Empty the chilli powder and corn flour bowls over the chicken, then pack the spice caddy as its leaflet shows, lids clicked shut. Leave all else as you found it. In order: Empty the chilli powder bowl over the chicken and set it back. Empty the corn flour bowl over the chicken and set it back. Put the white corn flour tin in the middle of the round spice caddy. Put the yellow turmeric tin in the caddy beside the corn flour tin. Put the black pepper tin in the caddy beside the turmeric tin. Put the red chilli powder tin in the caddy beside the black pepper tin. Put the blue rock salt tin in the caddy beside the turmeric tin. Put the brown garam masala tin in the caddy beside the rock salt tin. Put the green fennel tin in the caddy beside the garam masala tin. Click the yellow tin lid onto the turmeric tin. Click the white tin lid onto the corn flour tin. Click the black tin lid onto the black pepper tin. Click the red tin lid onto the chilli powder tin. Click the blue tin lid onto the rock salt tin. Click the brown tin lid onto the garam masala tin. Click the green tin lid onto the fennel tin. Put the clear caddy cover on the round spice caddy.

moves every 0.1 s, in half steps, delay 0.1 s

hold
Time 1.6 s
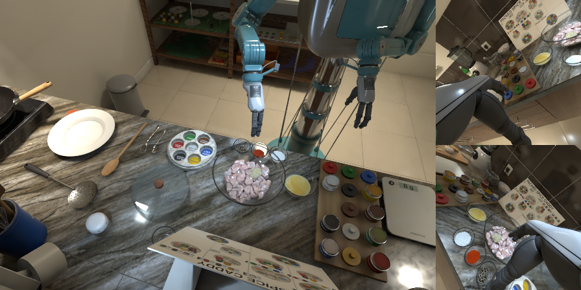C551 R530655403500600500502500400096t515488623i521606624m504606625e527611499 L621657414500600500498500600096t515512623i524395624m506394625e681623479

hold
Li501500500
Li502500500m501500500
Lm502500500
Li502500500
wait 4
Le507498491
Le517496476
Le522494466
hold
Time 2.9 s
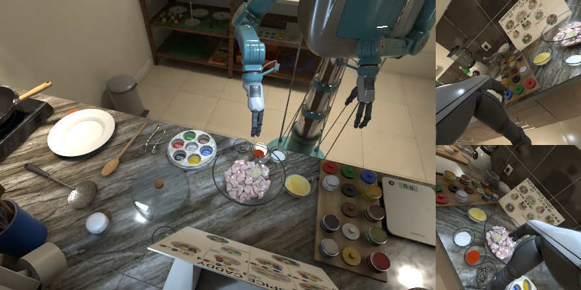C551 R530655403500600500502500400096t515488623i521606624m504606625e527611499 L621657414500600500498500600096t515512623i524395624m506394625e684622475

hold
hold
B500499499
B500493494
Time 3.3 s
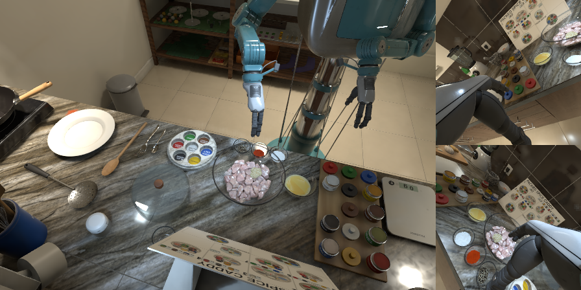C551 R530655403500600500502500400096t515488623i521606624m504606625e526611499 L621657414500600500498500600096t515512623i524395624m506394625e684622474

B500483485
B499472476
B499462467
B498452459
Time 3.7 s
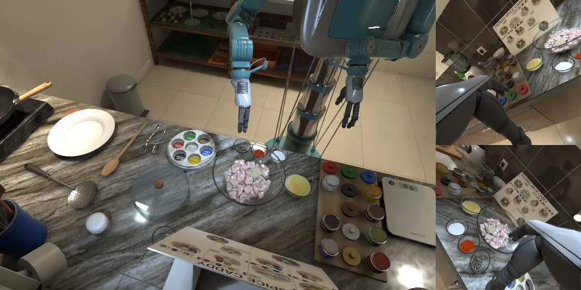C551 R512655411500600500495500400096t515488623i521606624m504606625e515611507 L604657415500600500505500600096t515512623i524395624m506394625e671622471

B497445452
B497440447
B497437444
B496436443
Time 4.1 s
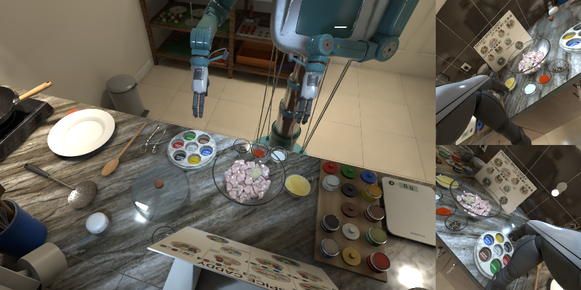C551 R473655432500600500479500402096t515488623i521606624m504606625e492611527 L564657422500600500521500598096t515512623i524395624m506394625e639622466

B496436444
B496438446
B497443450
B498450455
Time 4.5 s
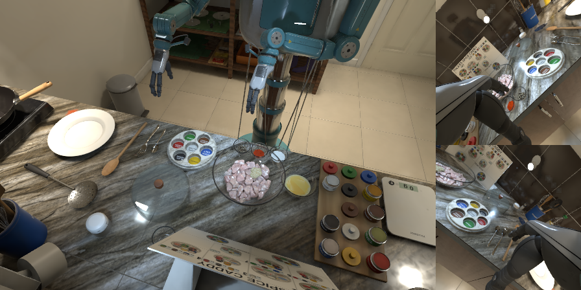C551 R436655462500600500463500407096t515488623i521606624m504606625e470611551 L524657437500600500537500593096t515512623i524395624m506394625e606622467

B498458462
B499467470
B499477480
B500488490
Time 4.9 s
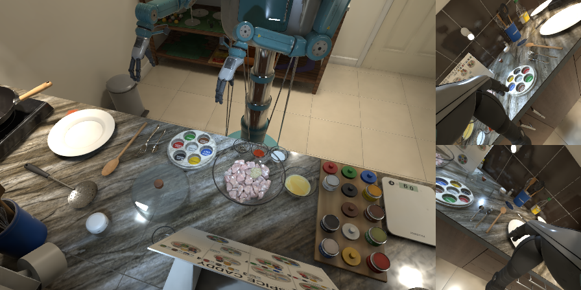C551 R418655481500600500454500411096t515488623i521606624m504606625e461611567 L503657448500600500546500589096t515512623i524395624m506394625e587622470

hold
hold
hold
hold
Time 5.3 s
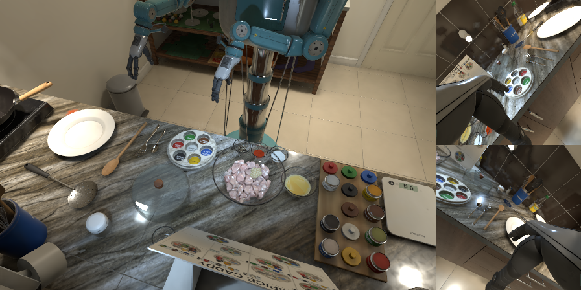C551 R418655481500600500454500411096t515488623i521606624m504606625e460611567 L503657448500600500546500589096t515512623i524395624m506394625e587622470

hold
hold
hold
hold
